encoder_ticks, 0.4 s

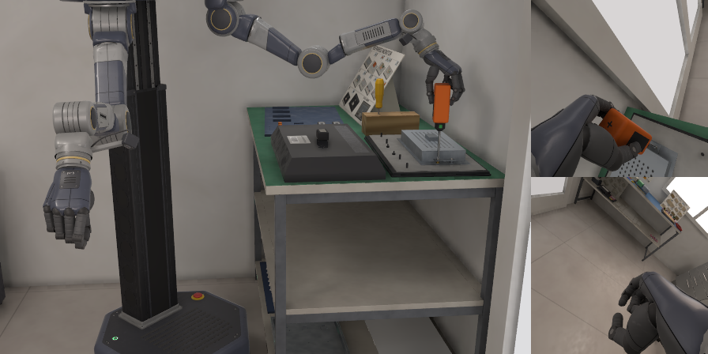R joints 42 49 6 52 -2 -64 -4, 531 -635 78, 0 0 -100, 73 -69 0, 4, tips 18 33 106, 18 61 108, 7 43 74, -10 40 66, -22 39 60. L joints 27 69 0 40 14 -74 -22, 688 449 202, 1 -1 -100, -100 -8 -1, 33, tips 30 -21 124, 22 -72 125, 5 -65 124, -10 -43 56, -22 -42 51. Torso joints 619. Base. Camera 1451 -1200 525, -62 72 -30, 76 65 -1
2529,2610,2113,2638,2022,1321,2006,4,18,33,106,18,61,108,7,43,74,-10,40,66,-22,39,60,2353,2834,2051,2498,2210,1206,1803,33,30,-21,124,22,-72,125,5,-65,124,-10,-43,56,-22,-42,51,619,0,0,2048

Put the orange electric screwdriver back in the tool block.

2529,2610,2113,2638,2022,1320,2007,5,18,33,106,18,61,107,7,44,74,-10,40,66,-21,39,60,2353,2836,2051,2489,2217,1201,1785,18,11,-61,108,22,-50,119,6,-56,120,-10,-43,56,-22,-42,51,618,0,0,2048
